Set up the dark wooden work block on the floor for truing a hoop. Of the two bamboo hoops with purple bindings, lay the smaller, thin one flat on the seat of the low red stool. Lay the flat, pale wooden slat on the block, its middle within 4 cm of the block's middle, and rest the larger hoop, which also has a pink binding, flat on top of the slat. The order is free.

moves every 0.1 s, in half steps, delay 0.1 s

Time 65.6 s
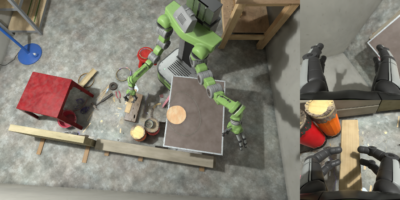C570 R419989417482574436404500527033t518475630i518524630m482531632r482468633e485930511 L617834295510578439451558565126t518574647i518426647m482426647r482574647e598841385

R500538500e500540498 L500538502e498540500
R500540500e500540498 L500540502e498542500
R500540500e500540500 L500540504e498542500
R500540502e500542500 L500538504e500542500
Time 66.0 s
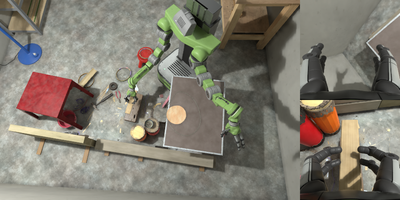C570 R419998417482574436404500527033t518475630i518524630m482531632r482468633e485939510 L617843295510578439451558565126t518574647i518426647m482426647r482574647e598850385

R500538502e500542500 L500540502e500542498
R500538500e500540500 L500538502e498540498
R500532500e500538500 L500532504e498534500
R500524500e502536500 L500522504e498524502
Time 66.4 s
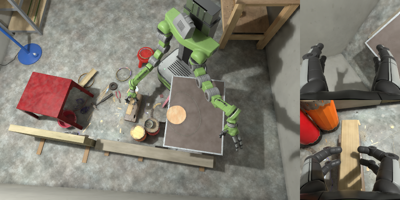C570 R419999417482574436404500527033t518475630i518524630m482531632r482468633e485948511 L617853295510578439451558566126t518574647i518426647m482426647r482574647e598859385

R500512500e500524500 L500512502e498514500
hold
hold
R500500502
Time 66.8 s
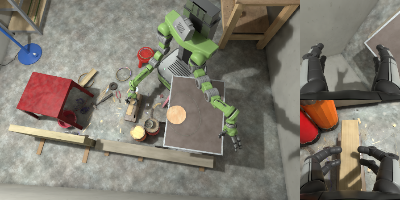C570 R419999417482574436404500527033t518475630i518524630m482531632r482468633e485953511 L617856295510578439451558566126t518574647i518426647m482426647r482574647e598862385

hold
hold
hold
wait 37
R500502500
